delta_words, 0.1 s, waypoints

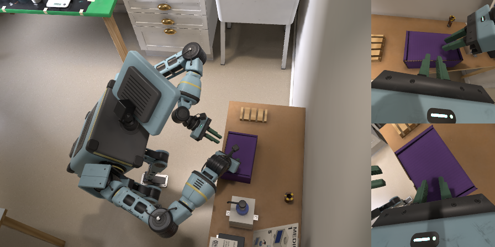R 23 1505 626, 34 82 46, 82 -1 -58, 28. L -43 1468 712, 77 53 -37, -45 2 -89, 16. Base. Camera 1615, -11 87 48, 99 13 0

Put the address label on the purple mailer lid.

R left 50 up 10 near 80 tipnear 12 tipright 7 L left 1 up 1 away 1 ccw 1 B500500500
